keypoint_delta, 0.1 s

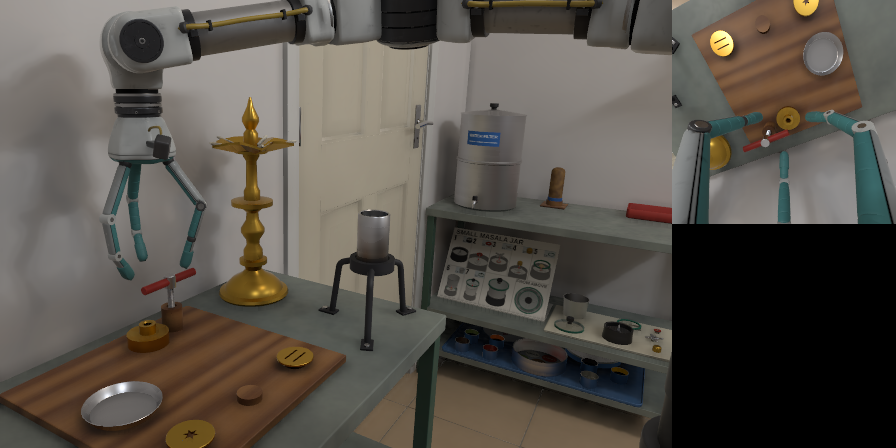R -255 256 706, 2 100 -1, -99 2 -12, 75, tips 0 -44 200, 38 22 200, -37 22 200. Camera 400, 1 27 96, 100 -2 0

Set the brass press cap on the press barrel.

R486558505501502503492500501t500500500i500500500m500500500
